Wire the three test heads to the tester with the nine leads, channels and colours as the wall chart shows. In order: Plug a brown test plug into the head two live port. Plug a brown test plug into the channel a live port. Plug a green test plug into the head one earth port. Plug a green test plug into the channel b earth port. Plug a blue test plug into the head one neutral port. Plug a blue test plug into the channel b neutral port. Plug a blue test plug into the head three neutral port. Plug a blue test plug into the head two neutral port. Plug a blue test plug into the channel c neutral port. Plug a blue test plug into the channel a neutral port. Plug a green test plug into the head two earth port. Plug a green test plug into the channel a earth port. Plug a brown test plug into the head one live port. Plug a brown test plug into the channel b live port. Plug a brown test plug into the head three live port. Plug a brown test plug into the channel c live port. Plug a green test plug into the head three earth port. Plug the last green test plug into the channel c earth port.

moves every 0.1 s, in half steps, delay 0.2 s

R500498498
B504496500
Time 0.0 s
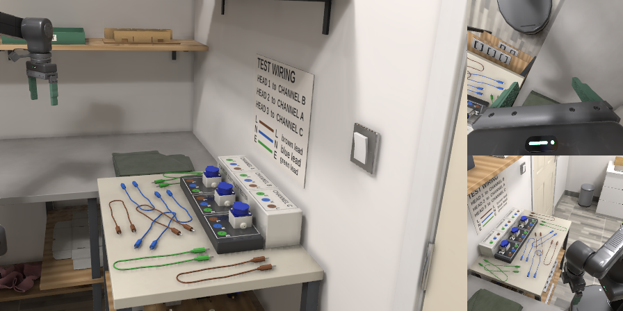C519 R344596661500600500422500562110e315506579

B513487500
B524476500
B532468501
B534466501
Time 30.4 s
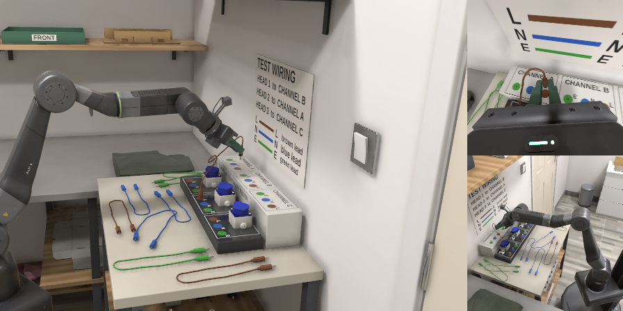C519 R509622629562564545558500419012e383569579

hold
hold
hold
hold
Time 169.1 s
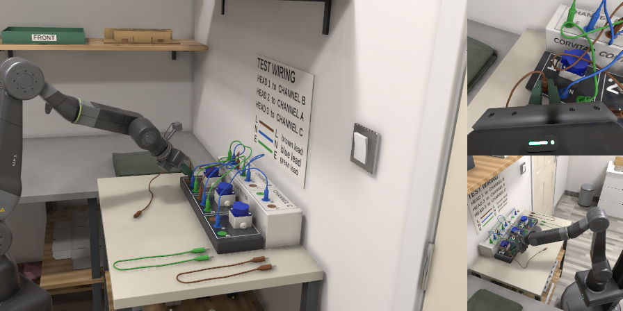C519 R467646639553569550571497429011e362561576

hold
hold
R500520500
R500534500497500503500
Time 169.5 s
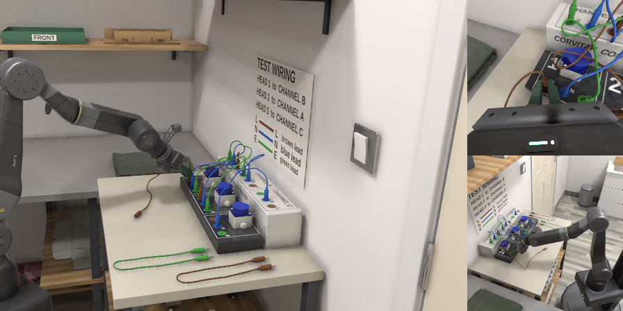C519 R467647639553569550571497429011e363561576

R500534500
hold
hold
R500512500
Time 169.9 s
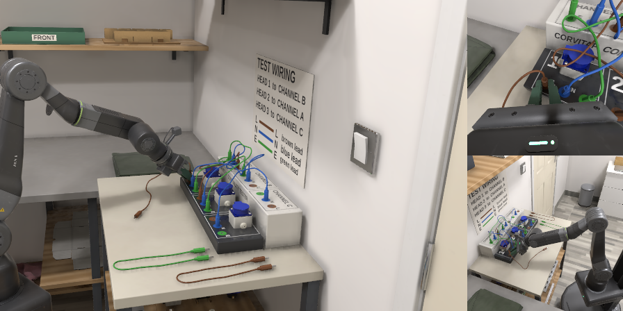C519 R467649639553568550571497429012e364562577

R500504500495500505512
hold
R500502500
hold
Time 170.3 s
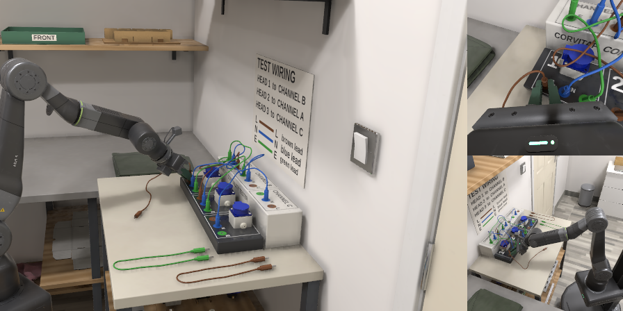C519 R467649639552569550571497429012e364562577

hold
R498498499
R495496497
R487486489
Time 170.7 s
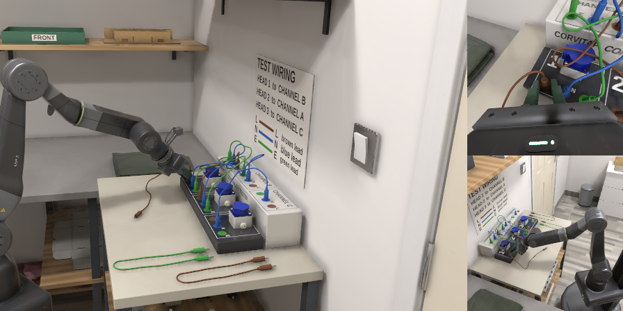C519 R468650639552570549571497429024e364562577

R476472479
R464454464496498499503
R453440454489494499500
R448434449478486502500
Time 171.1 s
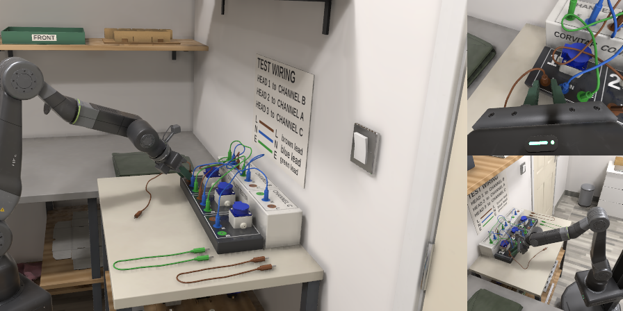C519 R465647637552570549571497429024e361560574

R449438445462478505500
R452452434447476511500
R455470421434476517500
R456490414424478527500
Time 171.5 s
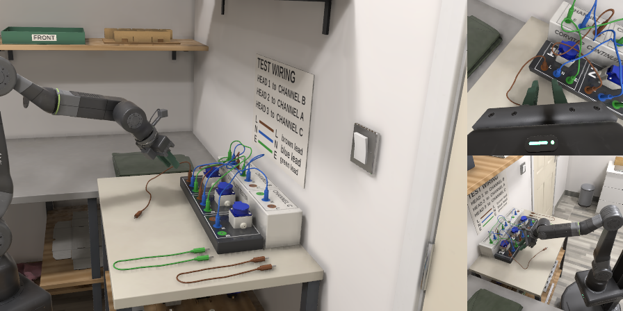C519 R455634626546578541578487438027e348557565

R455504412420482535500
R457516414418486542500
R459522420419490545500
R467536436425494546500
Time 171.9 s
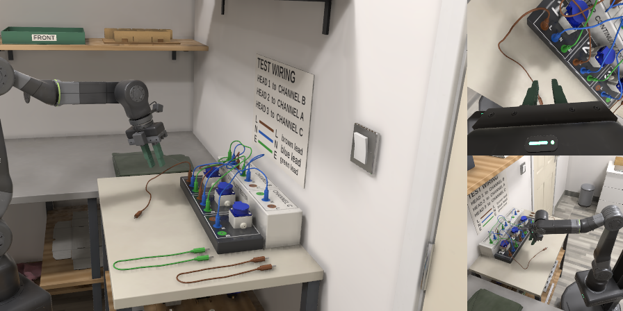C519 R445631608526597500590476463027e349557566

R476546454434498541500
R487550472449500536500
R492546485462500528500
R494532485479500516500
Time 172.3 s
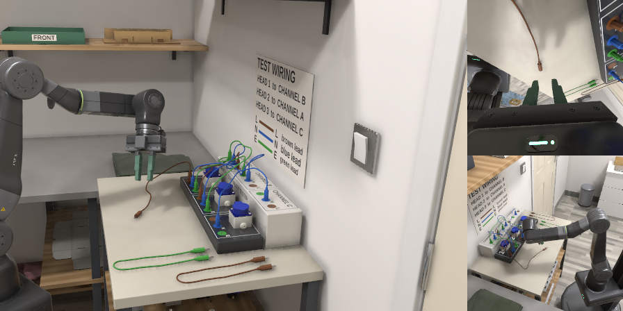C519 R438638594497586450597491478027e363562579

R493518481493500506500
R494510483
R496508491
hold
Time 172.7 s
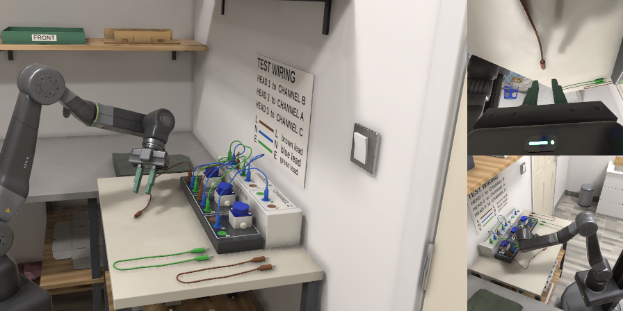C519 R436645590486575435598500479027e371566586

hold
hold
R496518493504500499500
R493540487510500498500
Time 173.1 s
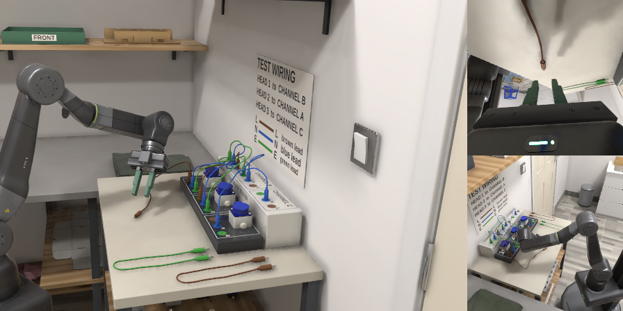C519 R436646589486575435598500479027e371566586

R493548487510500498500
R494544491508500498500
R497534495
R497524497501500498473
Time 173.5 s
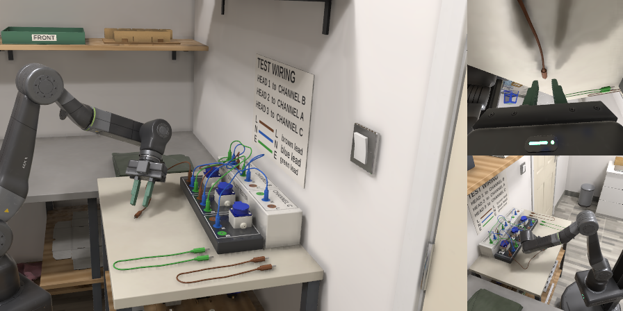C519 R435655587487578440598500479027e371566585

R498512499
hold
hold
hold
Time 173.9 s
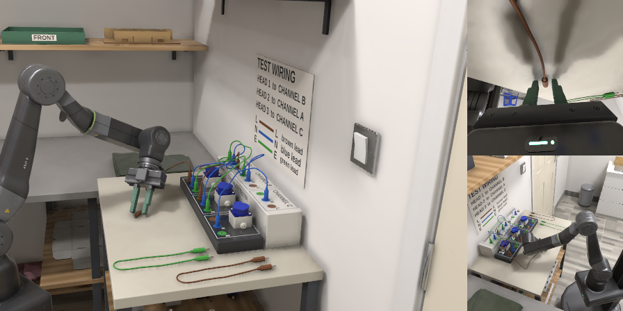C519 R435659587487579440598499478026e372566585

hold
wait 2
R500482502502500501500
R501462504504500499500
R506442507514502488500
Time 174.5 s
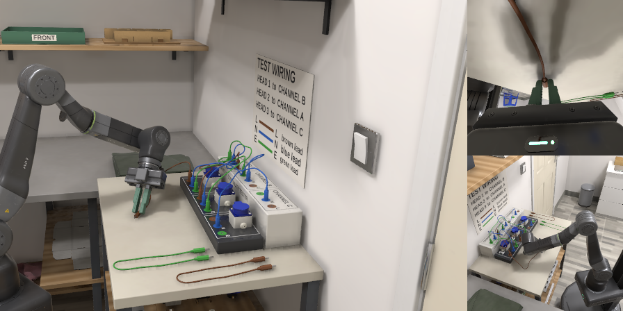C519 R435659587487579441598500479012e372566585

R510424508525506477500
R520410505537510468500
R534400504546512462500
R550396502549516459500
